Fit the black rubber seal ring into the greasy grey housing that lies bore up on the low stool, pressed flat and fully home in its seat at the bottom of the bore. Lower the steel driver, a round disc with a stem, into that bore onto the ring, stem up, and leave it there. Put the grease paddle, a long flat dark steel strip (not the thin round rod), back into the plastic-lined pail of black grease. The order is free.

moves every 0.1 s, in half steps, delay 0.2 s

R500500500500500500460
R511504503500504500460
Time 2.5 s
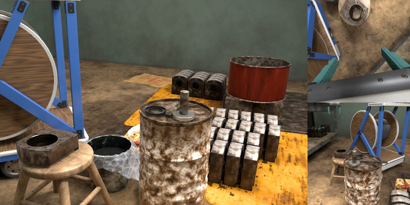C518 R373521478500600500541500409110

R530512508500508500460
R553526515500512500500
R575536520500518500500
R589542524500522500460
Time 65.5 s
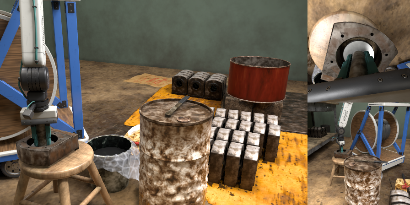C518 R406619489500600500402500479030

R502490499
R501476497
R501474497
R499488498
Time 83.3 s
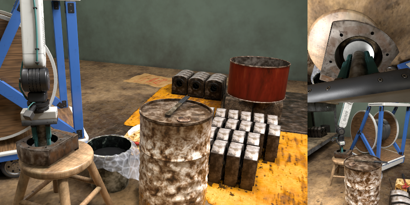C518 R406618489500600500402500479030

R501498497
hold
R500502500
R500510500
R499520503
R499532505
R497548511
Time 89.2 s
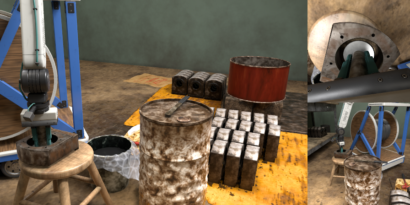C518 R406620489500600500402500479030

R499510503
R499522505
R496536509
R497554514
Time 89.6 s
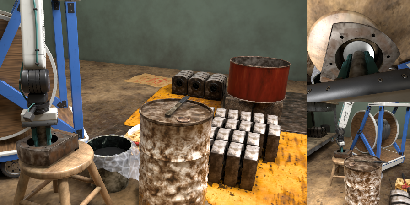C518 R406620489500600501402500479030

R497570518
R500496500500500500500
hold
hold
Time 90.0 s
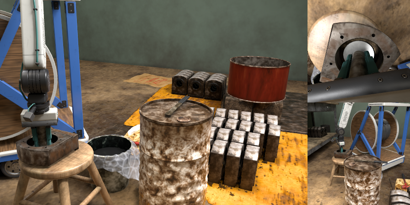C518 R406620489500600501402500479030

R500502500
hold
R500496500
R500486500
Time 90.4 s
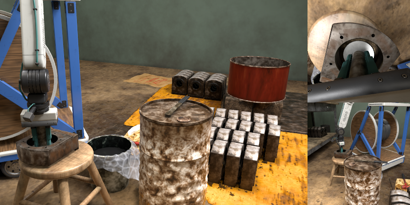C518 R406620489500600501402500479030

R501474502
R500474500497500499500
hold
R498510501
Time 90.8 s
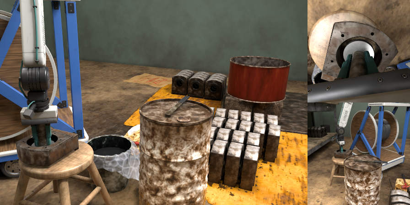C518 R406617489500600500402500479030

R499530503
R499526503
hold
R500496500
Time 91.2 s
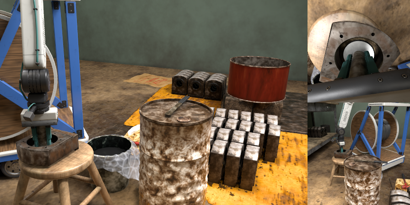C518 R406620489500600500402500479030

R500474500
R502468499
R501480497
R498510501
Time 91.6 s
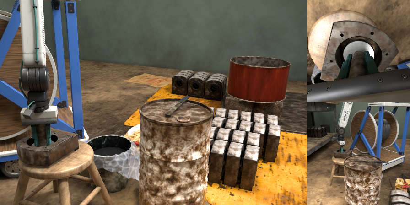C518 R406617489500600499402500479030

R499532503
R499526503
R500512500500500500500
R500496500
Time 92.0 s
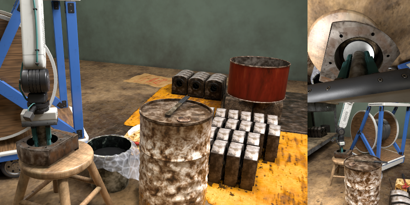C518 R406620489500600500402500479030

R502478499
R501472497
R501482497
R500508500
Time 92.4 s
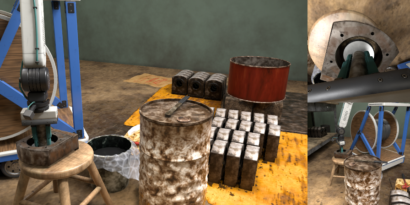C518 R406618489500600500402500479030

R499528503
R499524503
hold
R500496500
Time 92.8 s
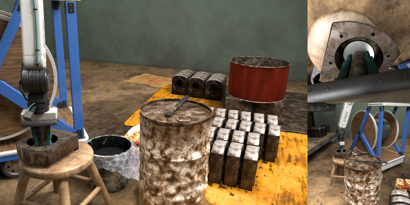C518 R406620489500600500402500479030

R500476500
R501470497
hold
R499508503
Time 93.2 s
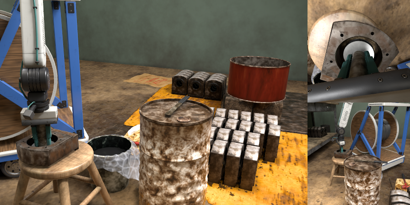C518 R406618489500600500402500479030

R499530503
R499526503
hold
R499494498
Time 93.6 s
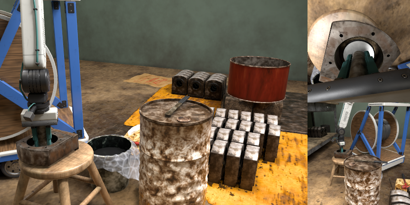C518 R406620489500600500402500478030

R501472497
R501466497
R501480497
R499512503
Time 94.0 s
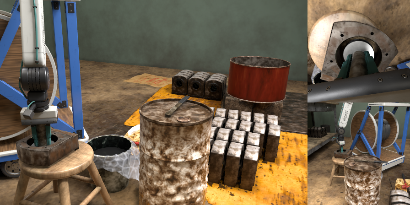C518 R406617489500600500402500479030

R499532503
R499528503
hold
R502508499
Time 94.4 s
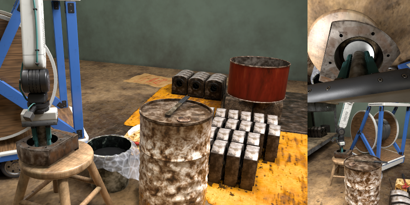C518 R406620489500600500402500479030

R501504497
R501502497
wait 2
R501488497
R501474497
R501474497
R502488499
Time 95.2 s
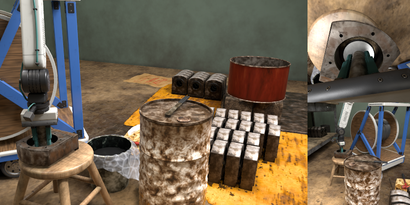C518 R406620489500600500402500479030

R499514503
R499530503
R499522503
R499506503
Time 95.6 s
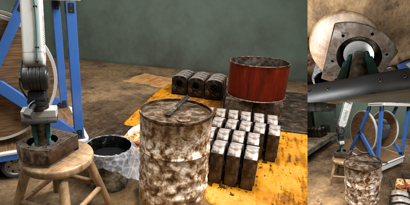C518 R406619489500600500402500479030

R499488503
R500470500
R501468497
R499486498
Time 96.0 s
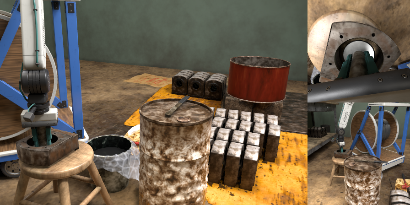C518 R406620489500600500402500479030

R499514503
R499532503
R499524503
R500494500
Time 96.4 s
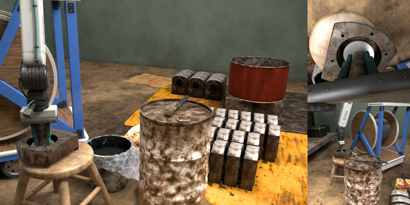C518 R406619489500600500402500479030

hold
hold
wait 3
R499482498
R499472498
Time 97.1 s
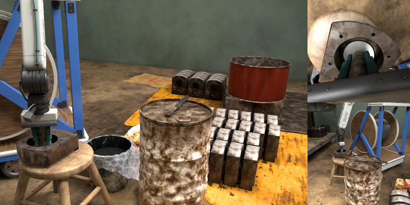C518 R406621489500600500402500479030

R499478498
R500492500
R501514502
R499528503
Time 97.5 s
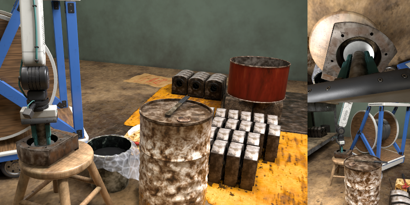C518 R406618489500600500402500479030

R499520503
R500508500
R500490500
R501472497
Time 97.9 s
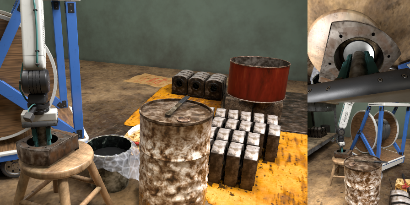C518 R406621489500600500402500479030

R500470496
R499486498
R499514503
R499532503
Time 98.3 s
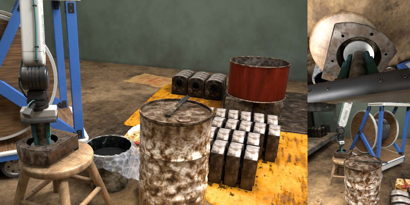C518 R406617489500600500402500479030

R499522503
R502498499
hold
hold
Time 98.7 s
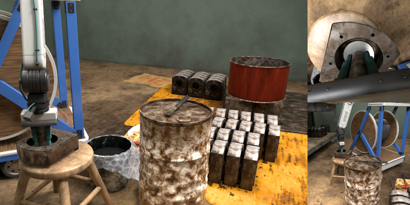C518 R406620489500600500402500479030

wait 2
R499480498
R501466497
R500472496
R500492500
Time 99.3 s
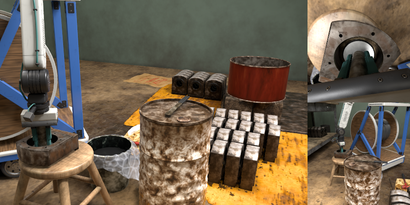C518 R406620489500600500402500479030

R499518503
R499534503
R499524503
R500500500500500500500
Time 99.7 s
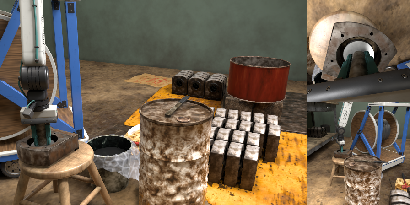C518 R406619489500600500402500479030

R499504503
hold
hold
hold
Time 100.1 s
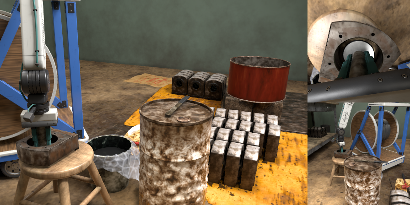C518 R406621489500600500402500479030

R500482500
R502472499
R501476497
R500492500
R500514500
R500528500
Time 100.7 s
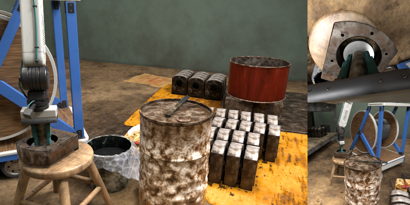C518 R406618489500600500402500479030

R499520503
R500498500
hold
R500494500500500500500
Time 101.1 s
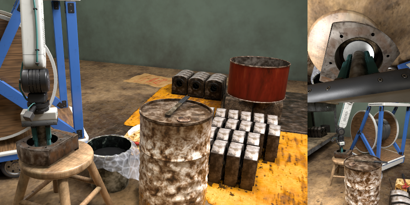C518 R406620489500600500402500479030

hold
hold
R501480497
R501468495
R501474495
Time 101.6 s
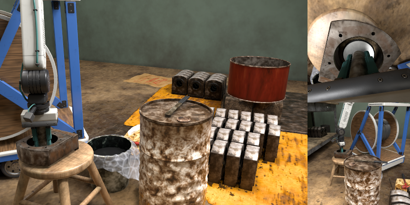C518 R406620490500600501402500479030

R499492498
R499516503
R499532503
R499524503497500499500
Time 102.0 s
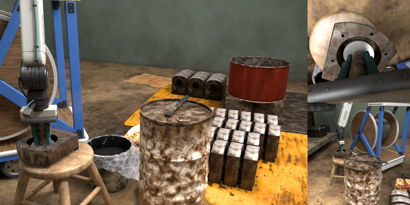C518 R406618489500600501402500479030

R500500500500500500500
hold
hold
hold
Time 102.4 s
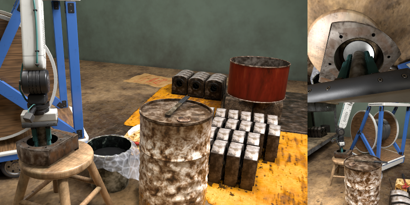C518 R406621489500600501402500479030

hold
R500494500
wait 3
R499494498500500500514
R499500498
hold
hold
R501500502
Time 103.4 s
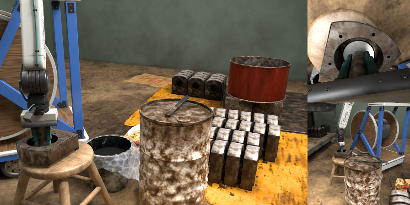C518 R406621489500600501402500478034

R501488502
R499468503
R498442501
R500420500500500500496
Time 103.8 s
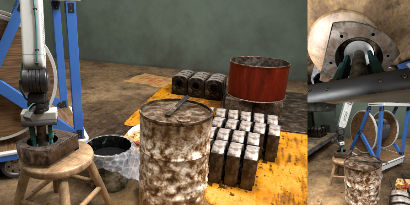C518 R406619489500600501402500478044

R512412504500502500500
R530418515500504500500
R551438528500506500500
R576456538500508500500
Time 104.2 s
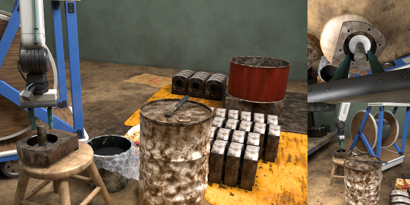C518 R408601490500600500402500480044

R589468545500510500500
R590474546500510500500
R589476545500510500500
R590478546500510500500
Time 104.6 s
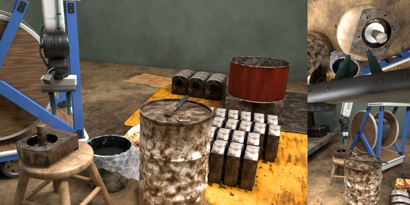C518 R424592499500600500401500486040

R592482545499510498500
R593488547499510498500
R593490547498510501500
R592494545496510505500
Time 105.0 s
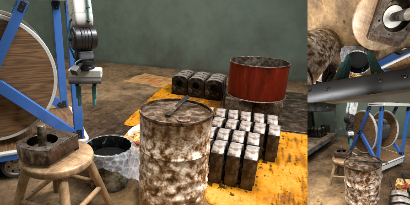C518 R445588509500600499400500494040

R592498545494510506500
R592500545492510507500
R592500545490512506500
R592502545490512506500
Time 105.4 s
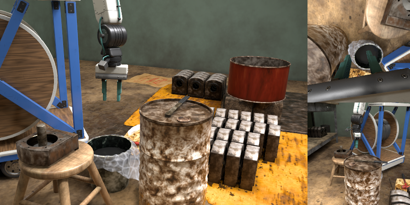C518 R465587519496600495400496502040

R591502543489512504500
R591500543487512505500
R591500543486512504500
R591500543485514502500
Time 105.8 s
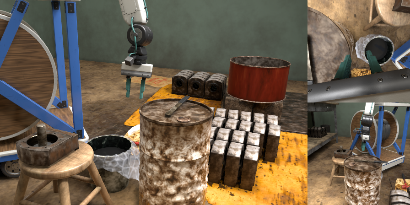C518 R485587529491599487401492511040

R592500545487514501500
R592500545486514499500
R591502543487514498500
R594500544488514496500
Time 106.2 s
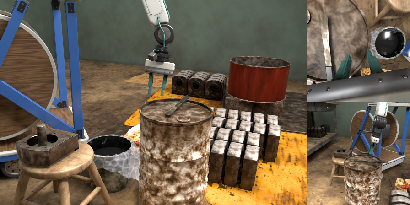C518 R506587539487597478403492522040

R591500543488514496500
R586500542491512493500
R567506530494510494500
R540516516497506495500
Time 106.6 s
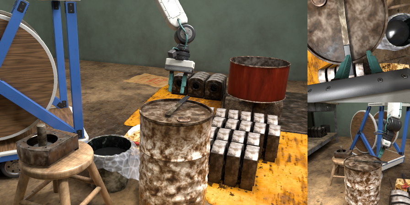C518 R526587549486594470406497533040

R517516506
R504506500499502498500
R502500499
hold
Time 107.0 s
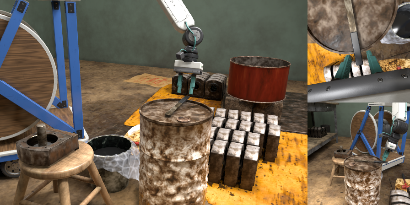C518 R534590553488594469407500537040

hold
R501506497500502500500
R500516493500504500500
R497522490500504500500
R497524490500504500500
